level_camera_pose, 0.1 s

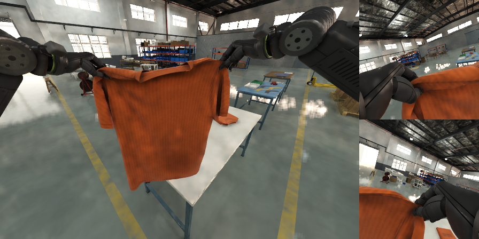R 145 47 448, -53 75 39, -7 -50 86, 0, tips 13 37 105, 19 46 107, 4 45 106, -10 38 102, -23 40 92. L -240 78 416, 46 75 48, 7 50 -86, 0, tips 11 -42 101, 18 -48 105, 2 -49 106, -10 -41 103, -23 -43 92. Base. Head -5 30. Camera 1635, 0 50 86, 100 0 0
R536512362447575539493450586000t500500500i500500500m500500500r500500500l500500500 L440520354546575548507550414000t500500500i500500500m500500500r500500500l500500500 B500500500 E500500

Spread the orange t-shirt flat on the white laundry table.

Rt505538474i496475487m500487492r500501500 Lt507475483i499521490m502512494r500499500
